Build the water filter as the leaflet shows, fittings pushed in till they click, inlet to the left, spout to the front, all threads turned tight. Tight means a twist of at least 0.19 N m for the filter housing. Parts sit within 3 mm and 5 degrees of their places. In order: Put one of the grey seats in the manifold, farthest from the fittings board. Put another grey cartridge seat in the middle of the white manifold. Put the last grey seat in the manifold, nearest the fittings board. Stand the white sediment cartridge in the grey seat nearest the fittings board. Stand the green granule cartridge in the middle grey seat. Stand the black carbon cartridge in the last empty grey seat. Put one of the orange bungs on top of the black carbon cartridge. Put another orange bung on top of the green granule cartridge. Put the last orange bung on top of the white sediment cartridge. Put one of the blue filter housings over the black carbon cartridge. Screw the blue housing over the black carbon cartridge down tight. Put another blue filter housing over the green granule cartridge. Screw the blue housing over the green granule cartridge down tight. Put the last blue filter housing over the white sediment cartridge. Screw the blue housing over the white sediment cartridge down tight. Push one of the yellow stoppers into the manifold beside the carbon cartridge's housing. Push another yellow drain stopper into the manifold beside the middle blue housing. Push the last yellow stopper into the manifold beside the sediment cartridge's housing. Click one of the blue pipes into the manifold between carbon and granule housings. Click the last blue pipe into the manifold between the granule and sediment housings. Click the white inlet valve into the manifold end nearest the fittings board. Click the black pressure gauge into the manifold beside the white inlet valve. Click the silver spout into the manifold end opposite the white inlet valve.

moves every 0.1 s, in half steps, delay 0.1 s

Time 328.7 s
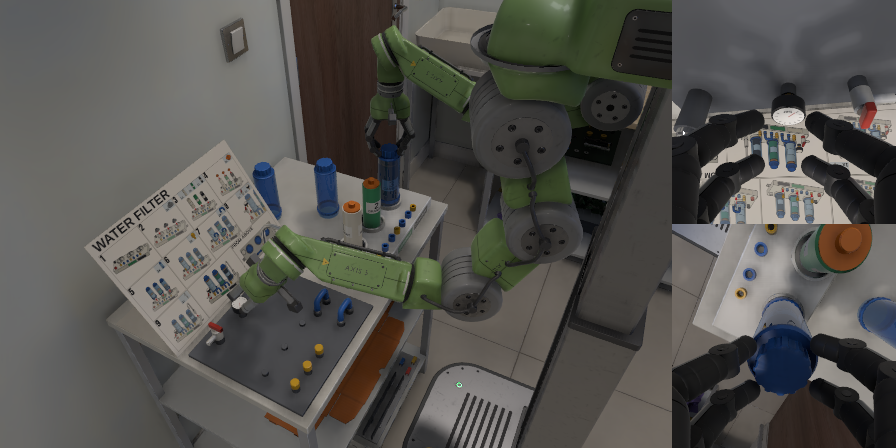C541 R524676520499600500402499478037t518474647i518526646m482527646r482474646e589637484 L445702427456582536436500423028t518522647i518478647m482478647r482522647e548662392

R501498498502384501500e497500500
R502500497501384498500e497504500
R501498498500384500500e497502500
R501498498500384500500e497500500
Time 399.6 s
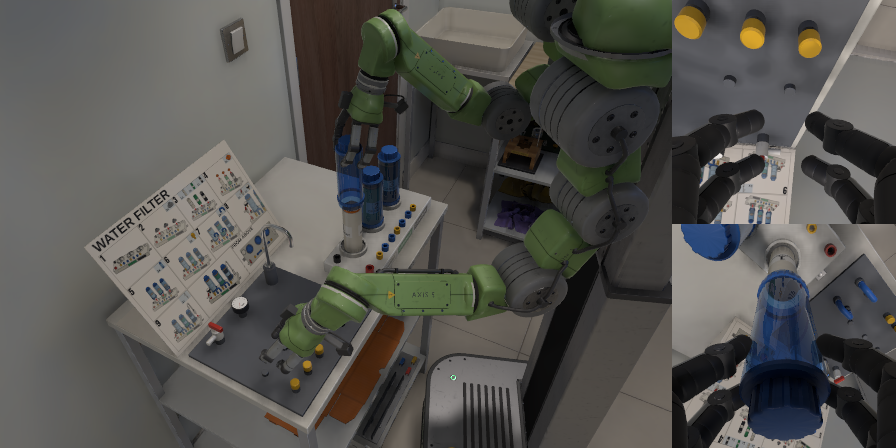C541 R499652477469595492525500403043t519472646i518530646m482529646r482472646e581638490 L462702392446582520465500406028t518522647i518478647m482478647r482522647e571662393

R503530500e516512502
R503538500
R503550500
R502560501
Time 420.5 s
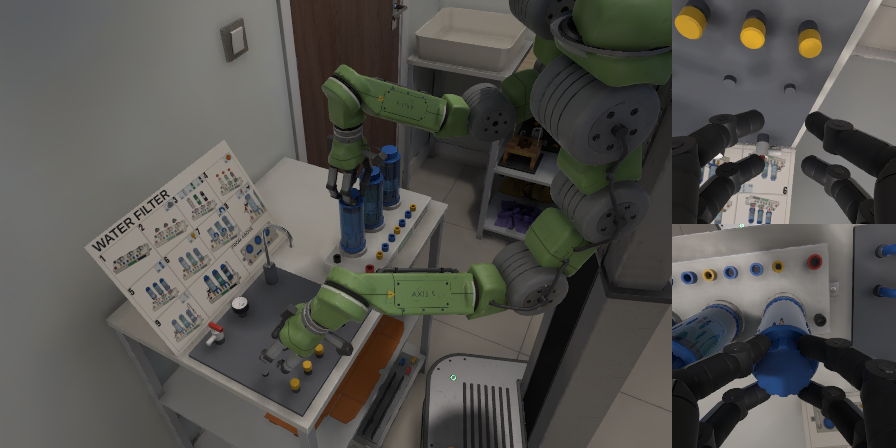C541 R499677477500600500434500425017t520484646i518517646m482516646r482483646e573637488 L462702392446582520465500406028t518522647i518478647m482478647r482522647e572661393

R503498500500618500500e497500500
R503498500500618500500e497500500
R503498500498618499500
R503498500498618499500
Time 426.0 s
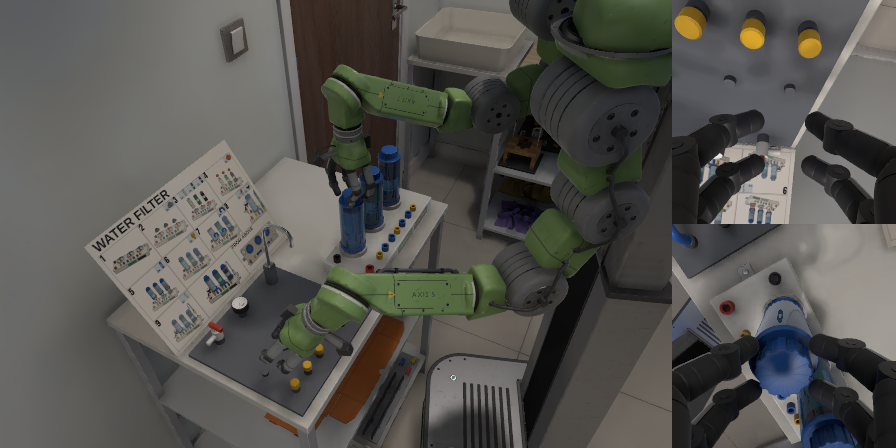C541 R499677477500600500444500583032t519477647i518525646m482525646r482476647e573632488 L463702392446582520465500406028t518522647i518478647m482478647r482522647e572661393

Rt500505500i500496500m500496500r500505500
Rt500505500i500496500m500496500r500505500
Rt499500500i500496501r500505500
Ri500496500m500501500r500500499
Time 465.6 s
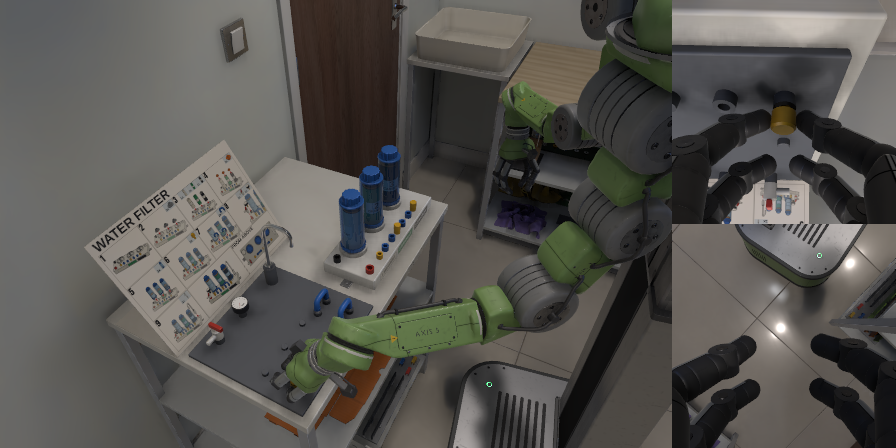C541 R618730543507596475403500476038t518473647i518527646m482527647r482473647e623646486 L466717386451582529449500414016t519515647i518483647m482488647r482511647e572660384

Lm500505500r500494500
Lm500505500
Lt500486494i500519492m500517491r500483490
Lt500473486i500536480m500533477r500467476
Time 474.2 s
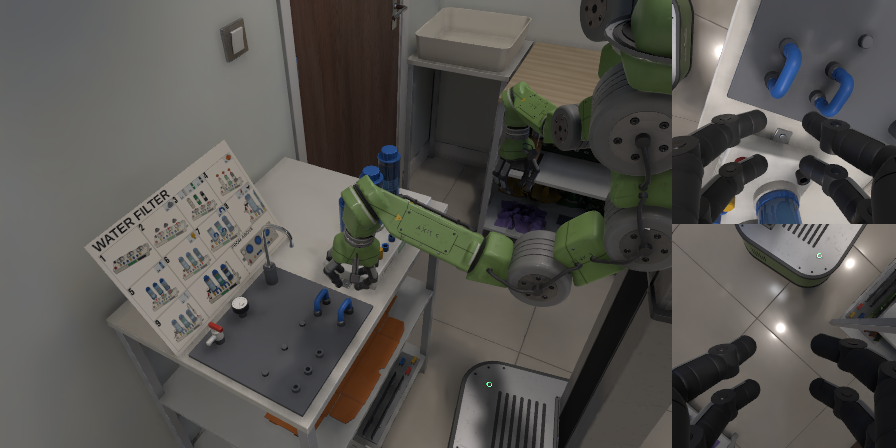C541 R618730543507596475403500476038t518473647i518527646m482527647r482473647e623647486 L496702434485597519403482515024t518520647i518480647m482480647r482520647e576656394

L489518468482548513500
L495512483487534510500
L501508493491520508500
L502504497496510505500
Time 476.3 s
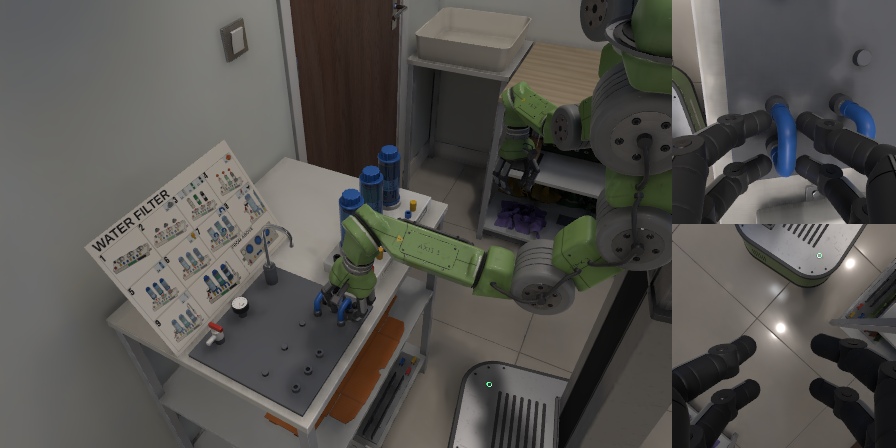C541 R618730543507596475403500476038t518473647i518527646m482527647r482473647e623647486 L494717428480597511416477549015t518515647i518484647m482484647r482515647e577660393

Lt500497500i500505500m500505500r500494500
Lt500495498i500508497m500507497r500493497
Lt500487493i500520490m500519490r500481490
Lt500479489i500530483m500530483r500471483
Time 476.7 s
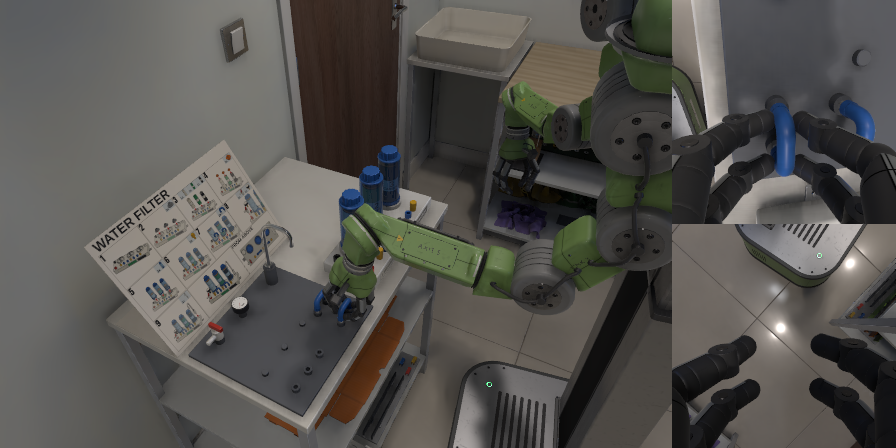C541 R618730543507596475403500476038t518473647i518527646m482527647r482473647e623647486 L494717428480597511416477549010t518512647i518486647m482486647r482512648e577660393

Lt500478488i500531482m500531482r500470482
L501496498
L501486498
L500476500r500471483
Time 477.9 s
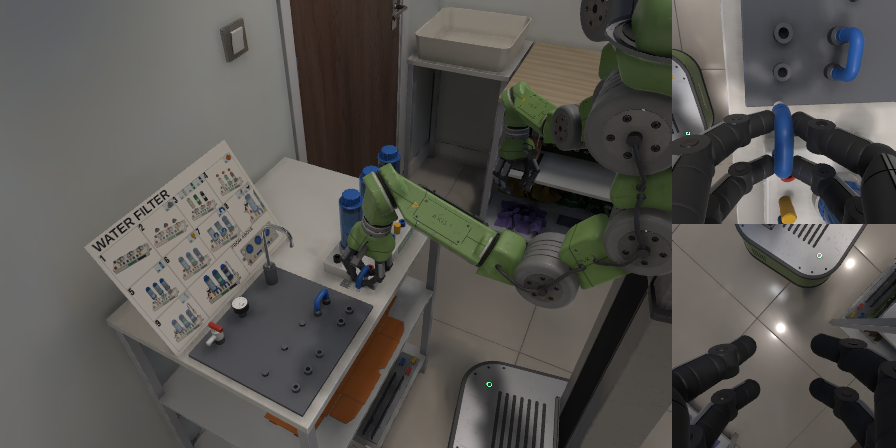C541 R618730543507596475403500476038t518473647i518527646m482527647r482473647e623647486 L506704442482598509415480549007t518510646i518487646m482488646r482510646e580657394

L565492582501500496500
L564494587499500494500
L560494589
L556494591
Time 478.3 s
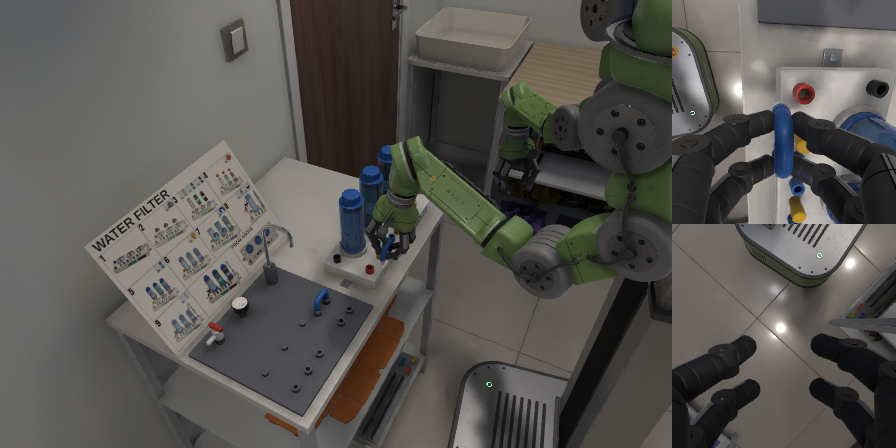C541 R618730543507596475403500476038t518473647i518527646m482527647r482473647e623647486 L520702460484598508415482549007t518510646i518487646m482488646r482510646e580655398

L550494594501500496500
L545494597
L535498597501502496500
Re500498500 L525502594498502496500e479484575
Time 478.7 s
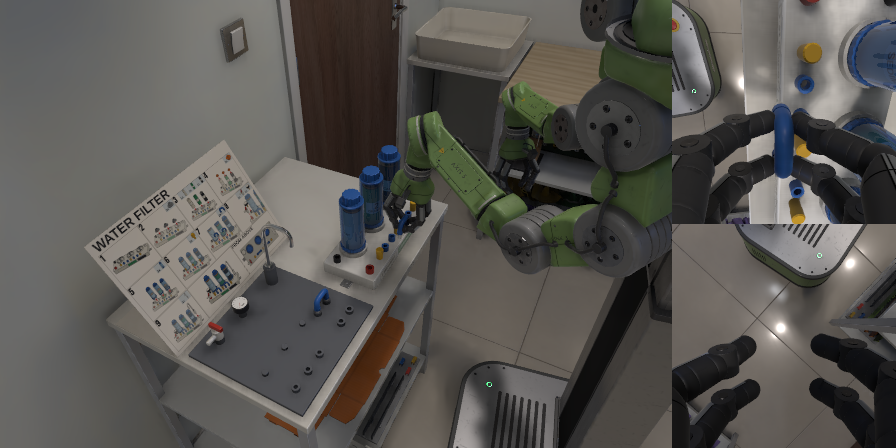C541 R618730543507596475403500476038t518473647i518527646m482527647r482473647e623647486 L531701480486599507414484549007t518510646i518487646m482488646r482510646e577652409

L511508583
L500514564501500496500
L497518536
L497518513
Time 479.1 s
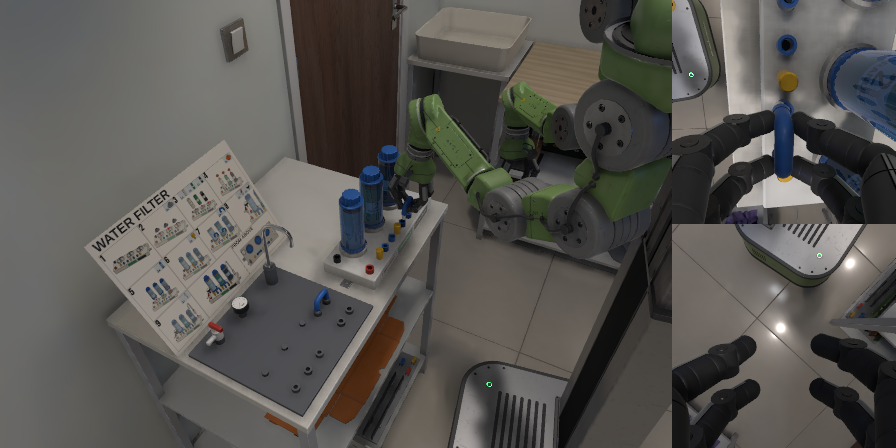C541 R618730544507596475403500476038t518473647i518527646m482527647r482473647e623647486 L534703498488599505414487549007t518510646i518487646m482488646r482510646e573648424

hold
L500502497
Lt500480489i500531481m500531482r500472484
hold
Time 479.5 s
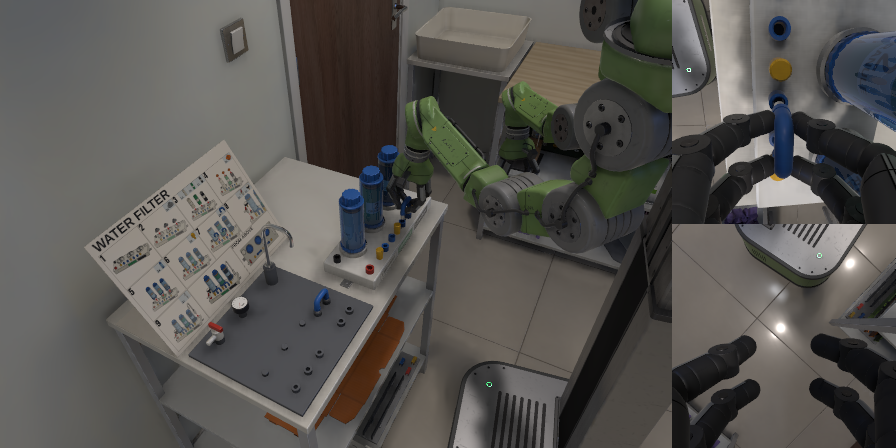C541 R618730543507596475403500476038t518473647i518527646m482527647r482473647e623647486 L534705500489599506414487549007t518510646i518487646m482488646r482510646e572648426

L501500498500500500500
L498502499497500498500
L498506499495500496500
L498510499
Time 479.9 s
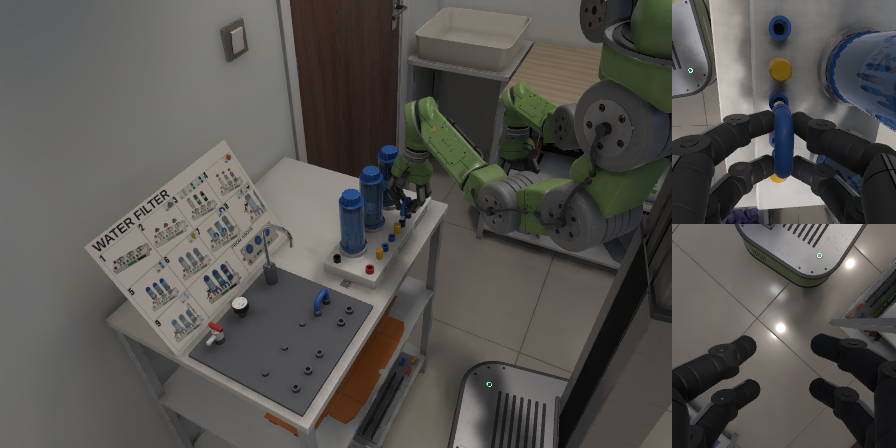C541 R618730543507596475403500476038t518473647i518527646m482527647r482473647e623647486 L534706500490599505414489550006t518510646i518488646m482488646r482510646e572648426

L501510498
L502510497
L502510497
L500510497
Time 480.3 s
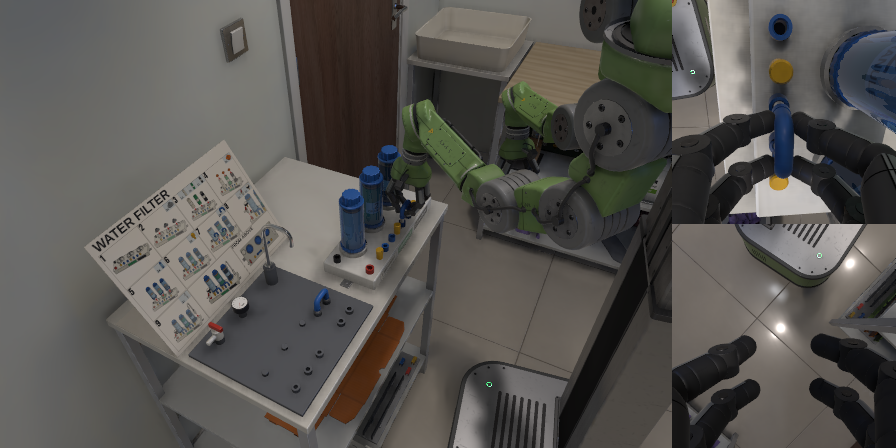C541 R618730543507596475403500476038t518473647i518527646m482527647r482473647e623647486 L534708500491599504414490550006t518510646i518488646m482488646r482510646e571648427

L500510497
L500510497
L501512498
L501510498
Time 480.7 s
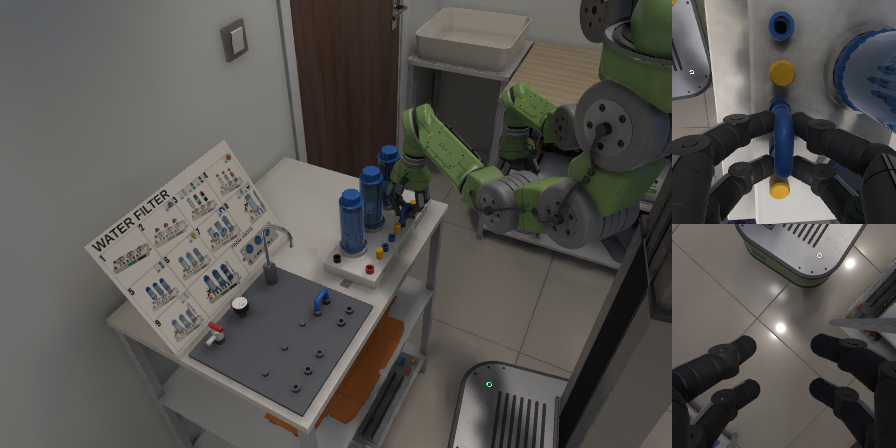C541 R618730543507596475403500476038t518473647i518527646m482527647r482473647e623647486 L533711500491599504414490550006t518510646i518487646m482487646r482510646e571648427

L501514496
L501520496
L501524496
L501528496i500530483m500530483r500471483
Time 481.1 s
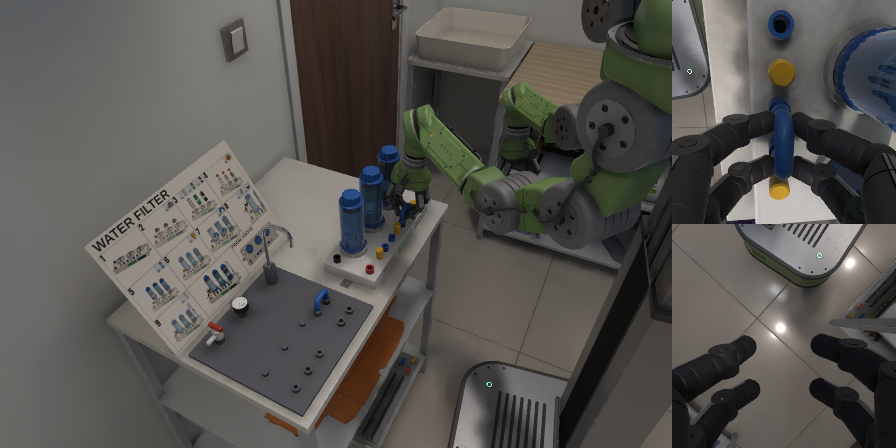C541 R618730543507597475403500476038t518473647i518527646m482527647r482473647e623647486 L534711500490599505414489550006t518510646i518488645m482488646r482510645e571648427

L497500500500500500500
L500500497
hold
hold
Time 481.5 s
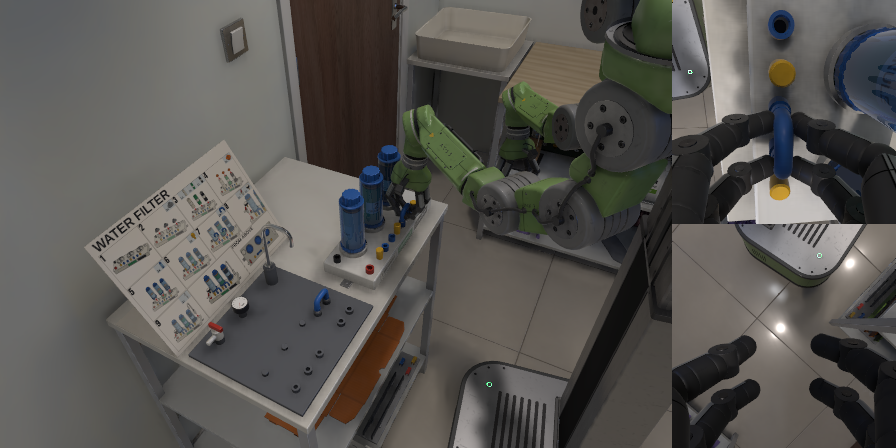C541 R618730543507596475403500476038t518473647i518527646m482527647r482473647e623647486 L534711500490599505414489550006t518510645i518487646m482487646r482510645e571649427

hold
hold
L500498497498500499500
L500496497
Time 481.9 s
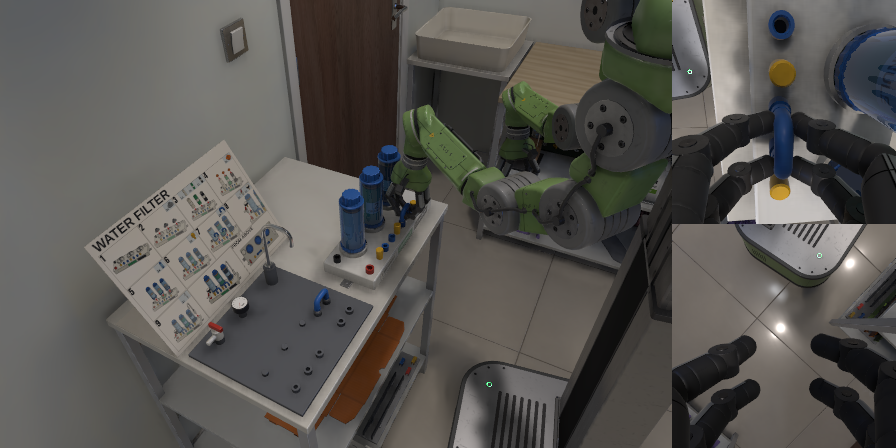C541 R618730543507596475403500476038t518473647i518527646m482527647r482473647e623647486 L534711500490599505414489550006t518510645i518487646m482487646r482510645e572649427

L500494497
L501490496
hold
hold
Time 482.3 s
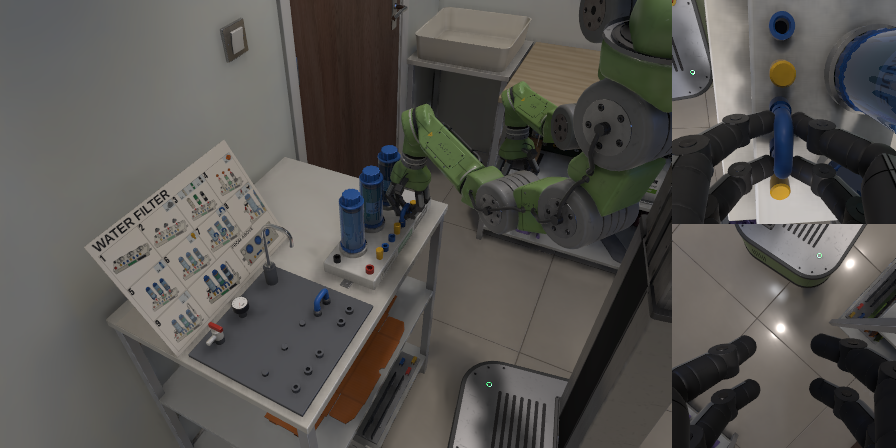C541 R618730544507596474403500476038t518473647i518527646m482527647r482473647e623647486 L534711500491600504414490550007t518510645i518487646m482487646r482510645e571649427

L501494498t500484492i500524488m500524488r500477488
L501498498t500495498i500509497m500509497r500492497
Lt500501500i500499500m500499500r500501500
Lt500501500r500501500
L500488497t500501500i500499500m500499500r500501500
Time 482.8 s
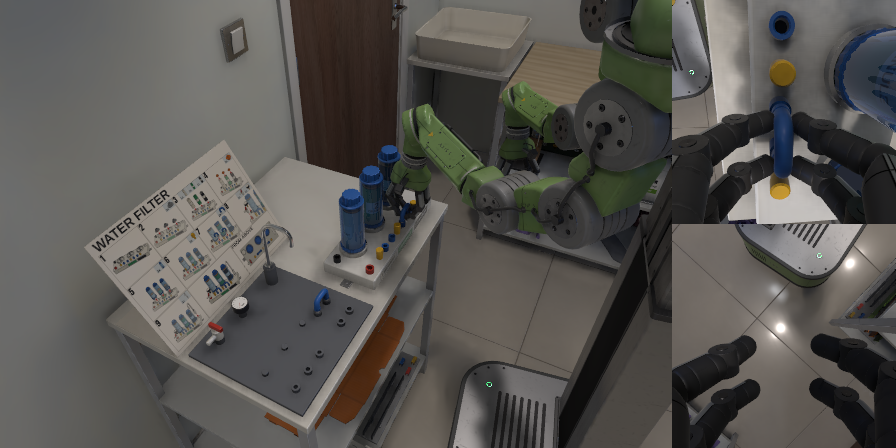C541 R618730543507596475403500476038t518473647i518527646m482527647r482473647e623646486 L534711500491599504414490550009t518512646i518486646m482486646r482512646e571648427

L501474496t500502500i500498500m500498500r500501500
L503462490502500501500t500504499i500496499m500496499r500503499
L507458478
L508464448503500502500t500503500i500498500m500498500r500504500
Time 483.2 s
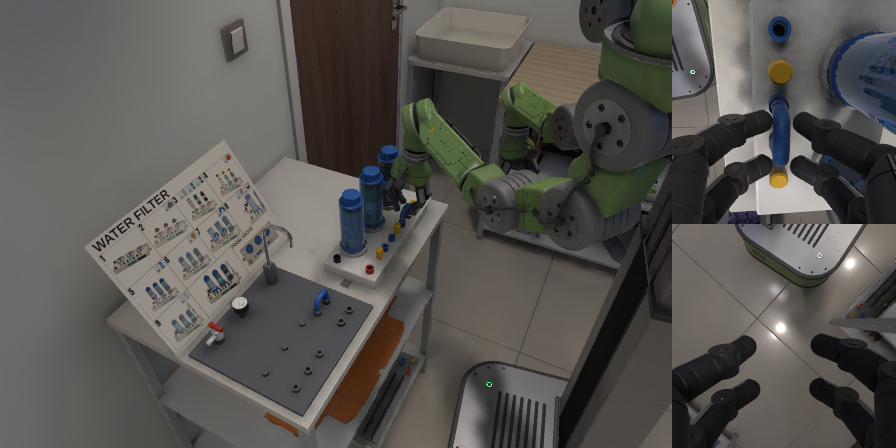C541 R618730544507596474403500476038t518473647i518527646m482527647r482473647e623647486 L534706500490599504414489550015t518514646i518483646m482483646r482513646e572648426

L504476418502500504500t500503501r500504501
L490490400502500504500
L477496394r500502501
L463502396500500503500
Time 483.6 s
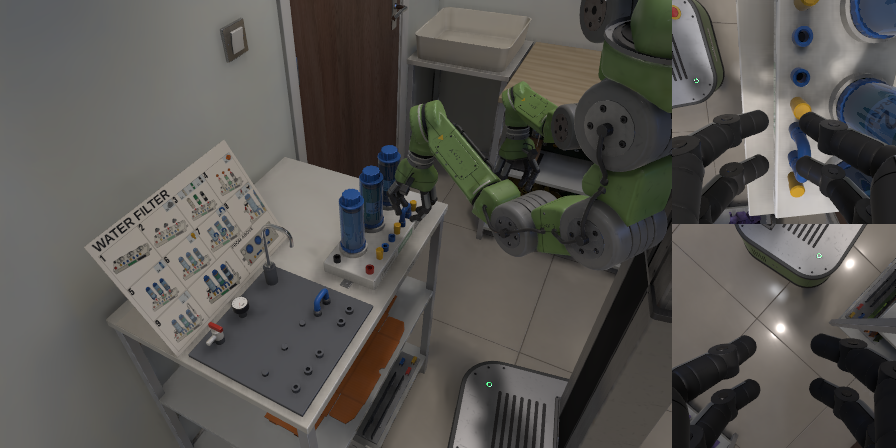C541 R618730543507596474403500476038t518473647i518527646m482527647r482473647e623647486 L533701485488599507414486550021t518518646i518481646m482481646r482518646e576651413

L449502400500500503500
L438502407500500503500
L431502414500500503500
L426502420500500503500
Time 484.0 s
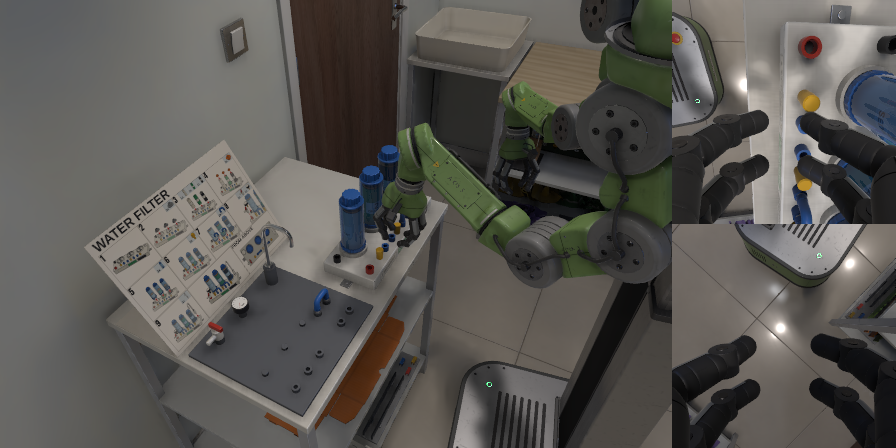C541 R618730543507596475403500476038t518473647i518527646m482527647r482473647e623647486 L523701464486599508415484550021t518519646i518481646m482481646r482519647e579654400

L420502421500500503500
L415502427502500504500
L412502434501500506500
L408502442501500506500
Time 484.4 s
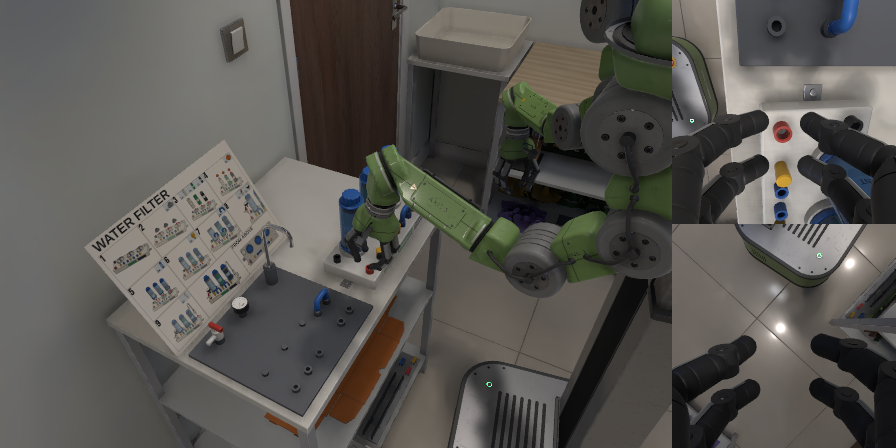C541 R618730543507596475403500476038t518473647i518527646m482527647r482473647e623647486 L506701448485598510415482550021t518519646i518481646m482481646r482519647e576655398

L409506448
L418512458502500504500
L435516469502500507500
L459518480
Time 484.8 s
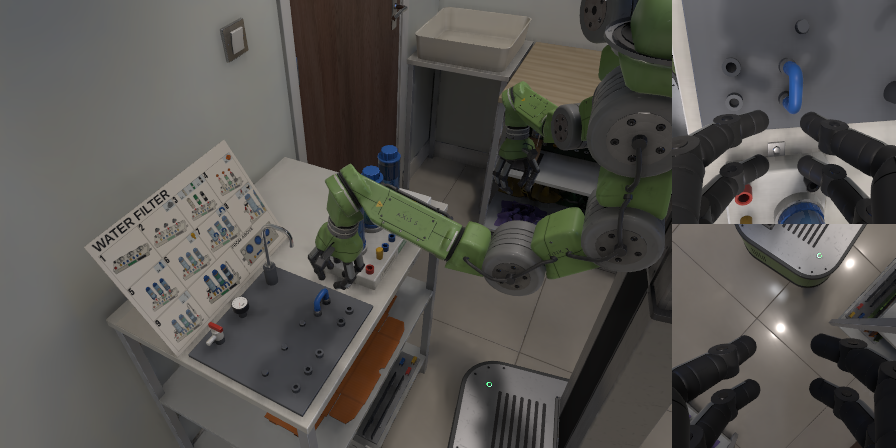C541 R618730543507596475403500476038t518473647i518527646m482527647r482473647e623647486 L486703438483598511416480550021t518519646i518481646m482481646r482519647e566654399

L482516491
L495510496500500503500
hold
hold
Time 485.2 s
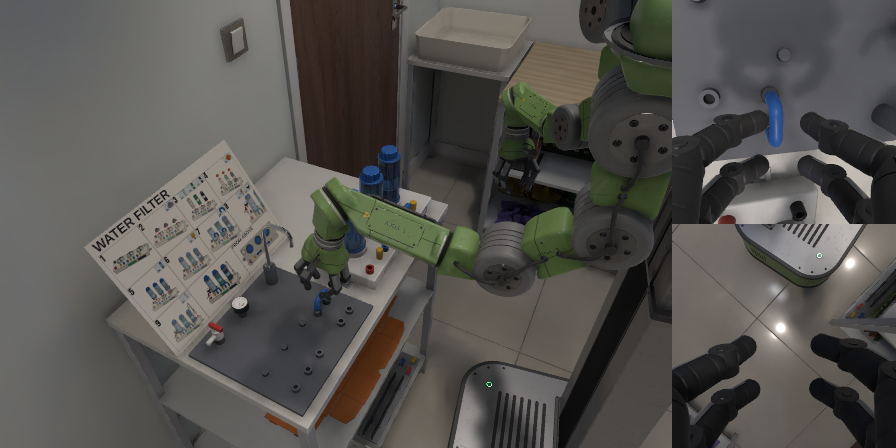C541 R618730543507596475403500476038t518473647i518527646m482527647r482473647e623647486 L480706435481597512416478550021t518519646i518481646m482481646r482519647e563655399

hold
hold
L500510500t500501500i500499500m500499500r500501500
L502524501500498500500
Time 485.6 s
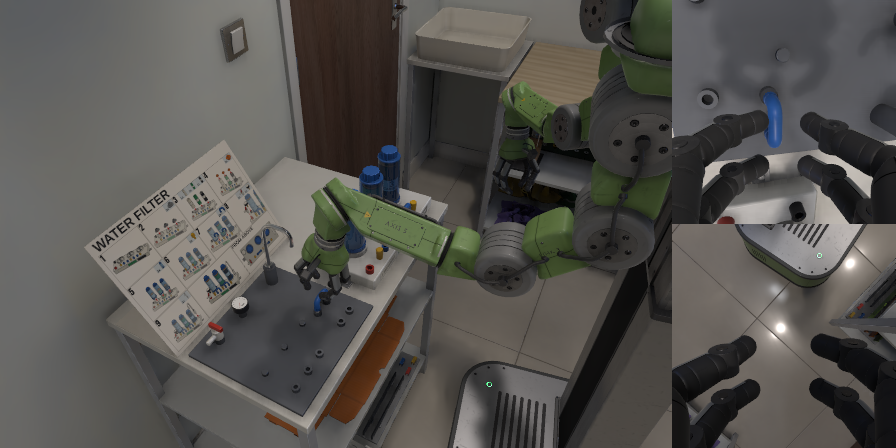C541 R618730543507596475403500476038t518473647i518527646m482527647r482473647e623647486 L480706435480597512416477549021t518519646i518481646m482481646r482519647e563655399

L503536500
L503542500
L503538500
L501524498
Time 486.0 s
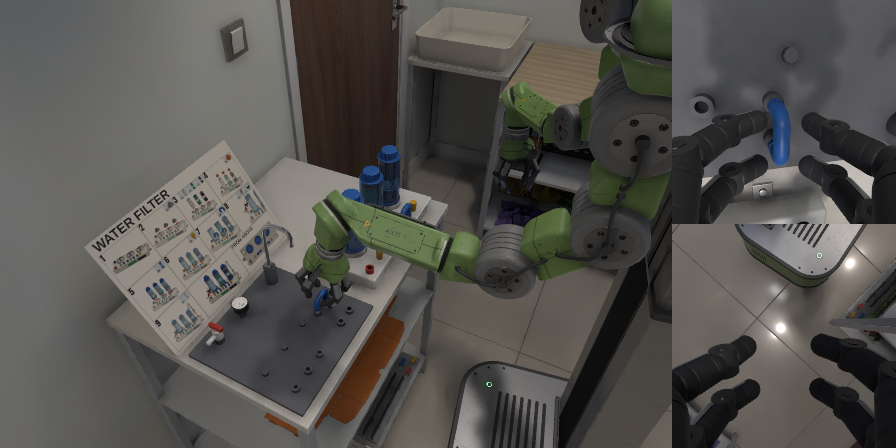C541 R618730543507596475403500476038t518473647i518527646m482527647r482473647e623647486 L480715436481597511416478549023t518520646i518480646m482480646r482519647e564656399

L501510498
L501502498
hold
hold
Lt500498500i500502500m500502500r500497500
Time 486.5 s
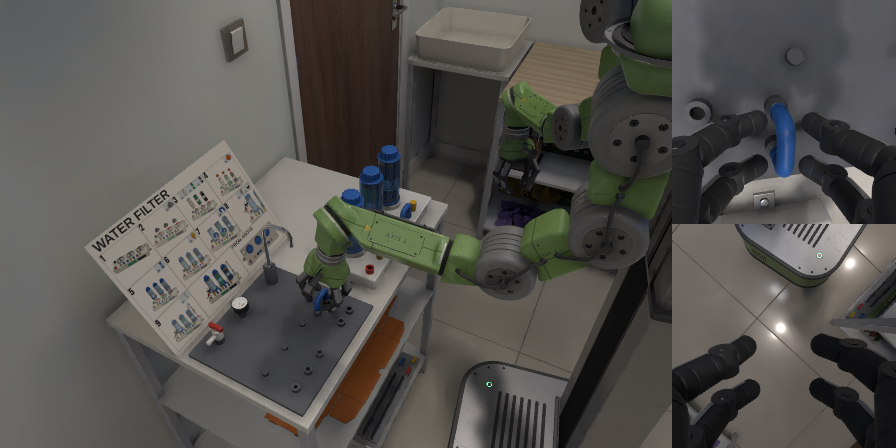C541 R618730543507596475403500476038t518473647i518527646m482527647r482473647e623647486 L480717436480597512416477549023t518520646i518480646m482480646r482519647e564657399

Lt500496500i500504500m500504500r500495500
Lr500495500
Lt500496500i500504500m500504500r500495500
Lt500496500i500504500m500504500r500495500
Lt500496500i500504500m500504500r500495500
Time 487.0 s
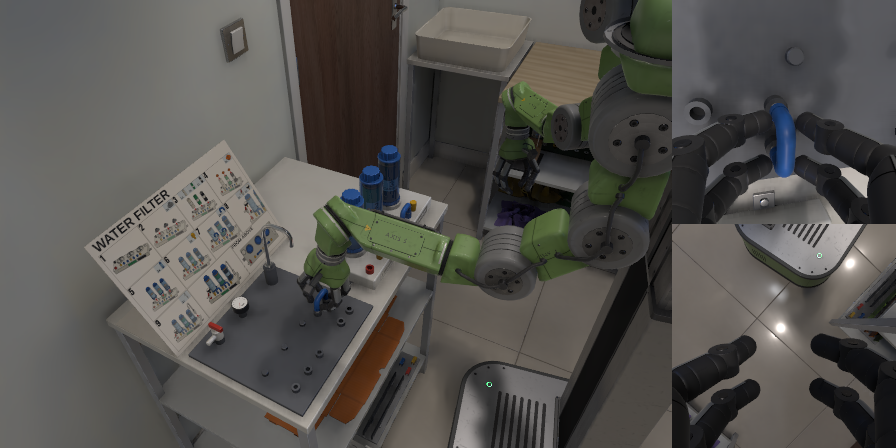C541 R618730543507596475403500476038t518473647i518527646m482527647r482473647e623647486 L480717436480597512416477549015t518515646i518484646m482484646r482514647e564657399

Lt500496500i500501500m500499500r500499499
Lt500493497i500511496m500511496r500488495
Lt501486493i500523489m500523489r500477488
Lt501480489i500532482m500532482r500469482
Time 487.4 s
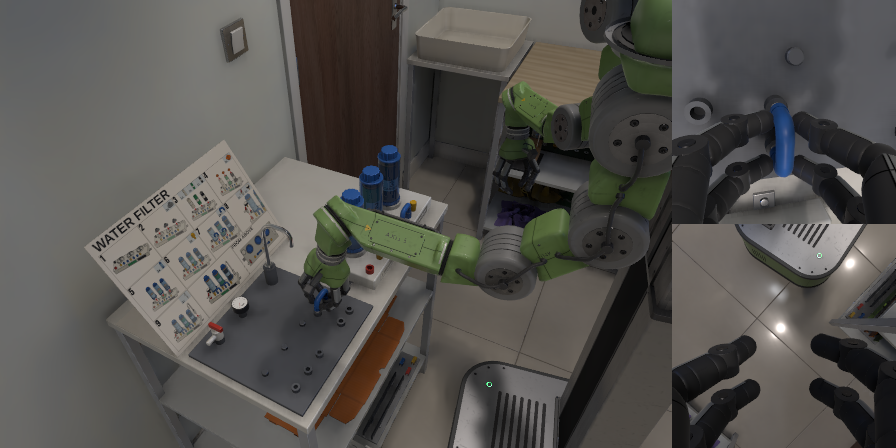C541 R618730543507596475403500476038t518473647i518527646m482527647r482473647e623647486 L480717436480597511416477549010t518512646i518486647m482485646r482511646e564657399

L501496498
L501486498t500482490m500530483r500471483
L501474498
L504462501
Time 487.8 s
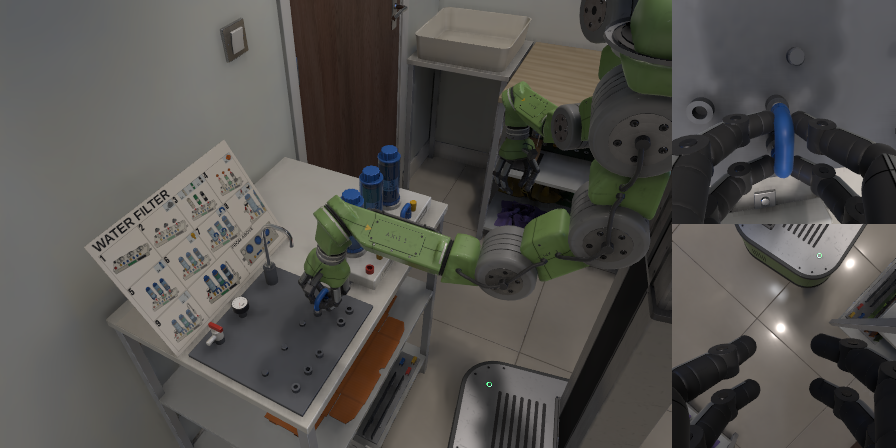C541 R618730543507596475403500476038t518473647i518527646m482527647r482473647e623647486 L481716436481597511416477549007t519510645i518487646m482487646r482510646e564657398

L515454504498500499500
L541450512498500496500
L568452524498500496500
L585462535498500496500
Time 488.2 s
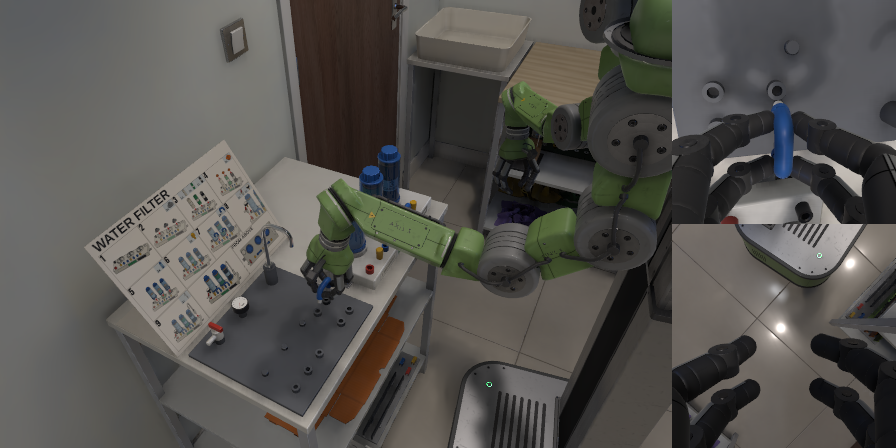C541 R618730543507596475403501476038t518473647i518527646m482527647r482473647e623647486 L484707437481598511415478549007t518510645i518487646m482487646r482510645e566655398

L595472545498500496500
L593482554499500494500
L588488563498500493500
L581494572e514498511
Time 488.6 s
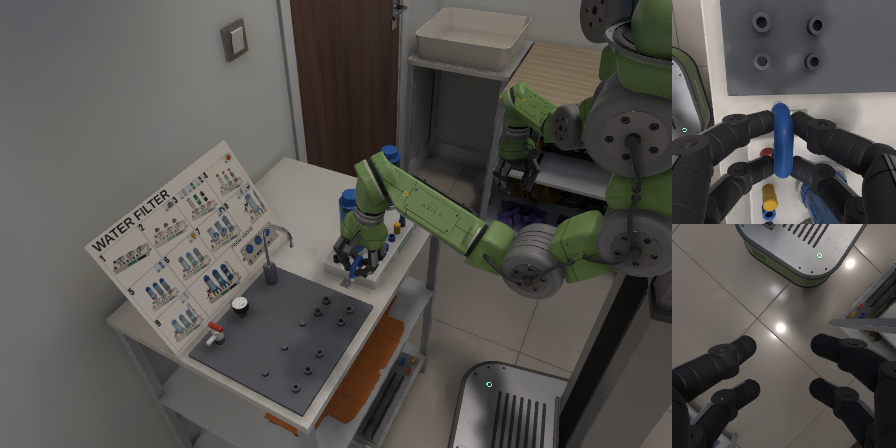C541 R618730543507596475403500476038t518473647i518527646m482527647r482473647e623647486 L503700446483598510415480549007t518510645i518487646m482487646r482510645e576655397

L573500581498500496500e505498519
L559506590499500494500e493494535
L543510593499500494500e480490548
L525516584499502494500e476490552
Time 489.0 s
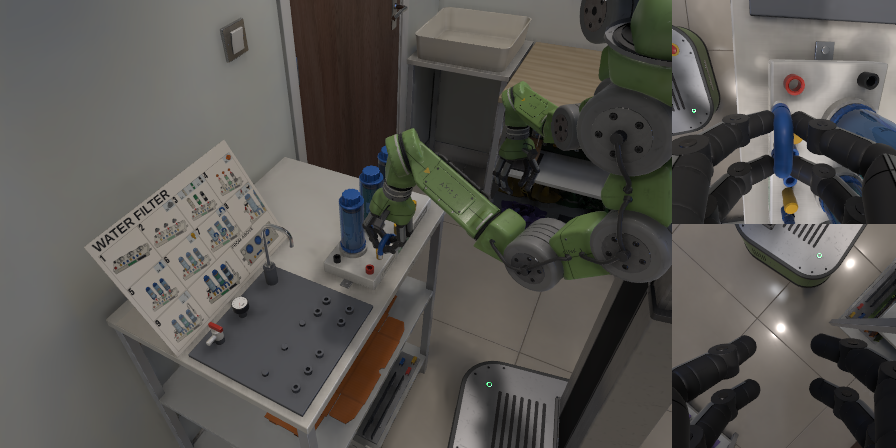C541 R618730543507596475403500476038t518473647i518527646m482527647r482473647e623647486 L518700463485599507414484549007t518510645i518487646m482487646r482510645e577654401

Re500498500 L509522569499502494500e476494550
L500522541
L499516520501500498500
L499508504i501531482r501472485
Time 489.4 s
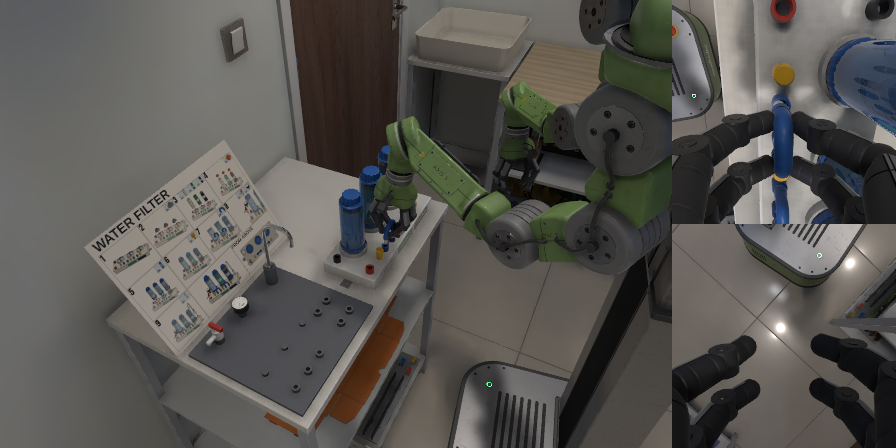C541 R618730543507596474403500476038t518473647i518527646m482527647r482473647e623647486 L521705478489599506414487550007t518510645i518487646m482487646r482510645e573653411

hold
hold
hold
L501500498
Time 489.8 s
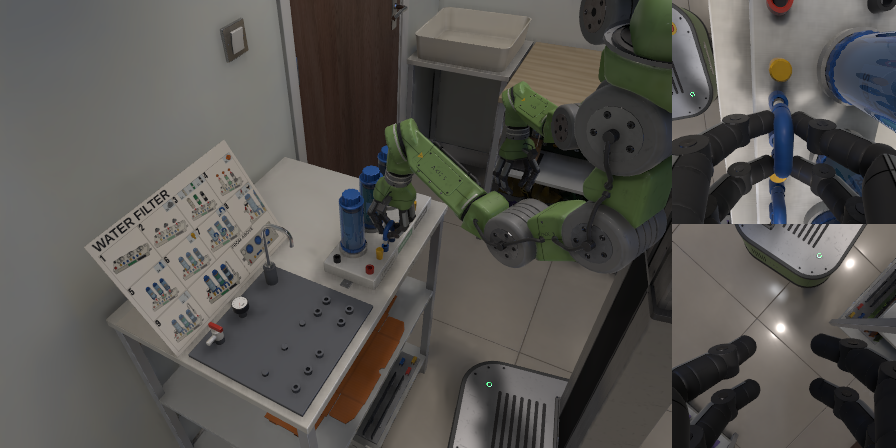C541 R618730543507596475403500476038t518473647i518527646m482527647r482473647e623646486 L521706478489599506414487550007t518510645i518487646m482487646r482510645e572653412

L500502500500500497500
L500504500498500496500
L501506498
L502510497
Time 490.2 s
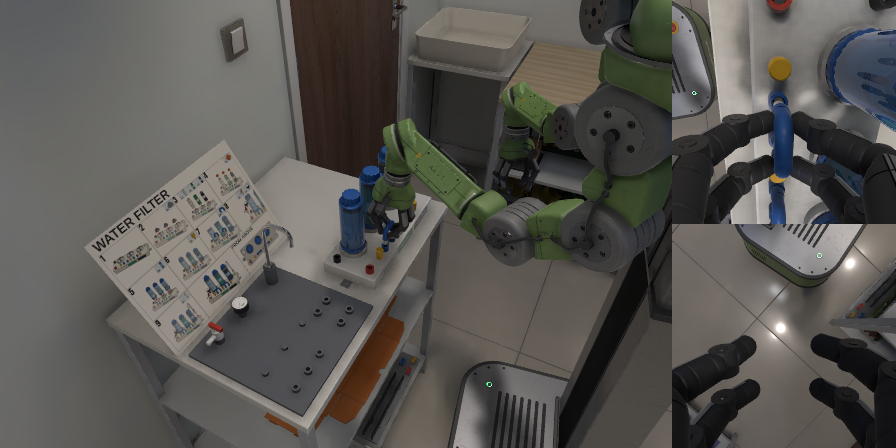C541 R618730543507596475403500476038t518473647i518527646m482527647r482473647e623647486 L521706479491599506414489550007t518510645i518487646m482487646r482510645e572653413

L501510498
L500510497
L501510498
L501510498
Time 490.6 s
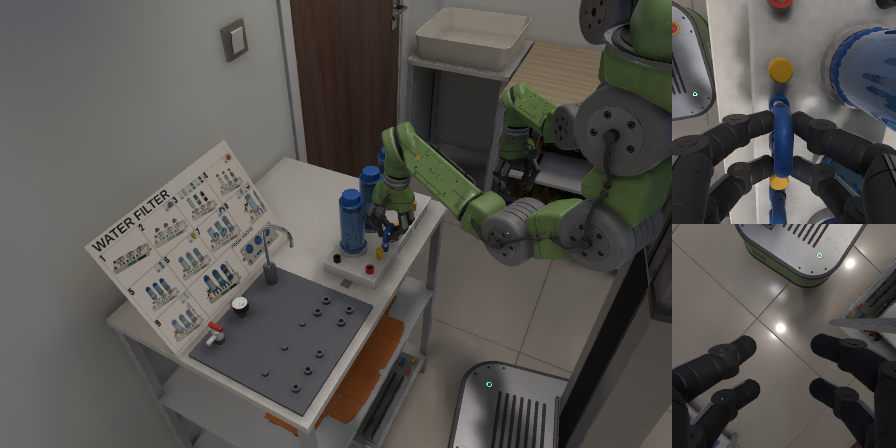C541 R618730543507596475403500476038t518473647i518527646m482527647r482473647e623646486 L521709479491599505414489550007t518510645i518487646m482487646r482510645e572653413

L501510498
L501510496
L502510497
L502514497
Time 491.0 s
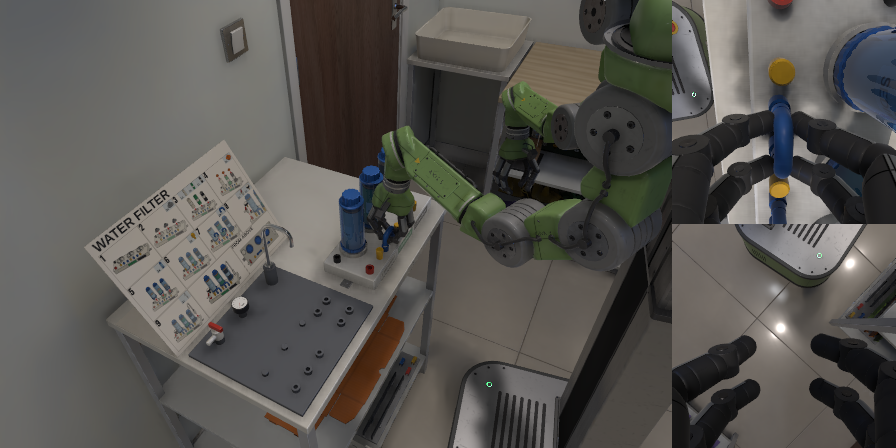C541 R618730543507596475403500476038t518473647i518527646m482527647r482473647e623646486 L521711479491599506414489550007t518510645i518487646m482487646r482510645e572654413

L502518497
L501522496
L501528496
L502532497i500529484m500529484r500471483
